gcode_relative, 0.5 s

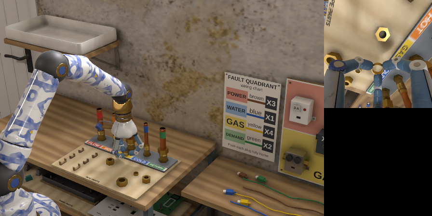R 546 -45 54, 0 0 -100, 100 -1 0, 22, tips 0 -20 132, 17 9 132, -16 9 132. Base. Camera -629 -1033 994, 74 51 -44, 56 -83 -2

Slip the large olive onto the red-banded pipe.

G91 G1 X37.4 Y87.1 Z82.2 A0.0 B-0.1 C-0.1 S7.3
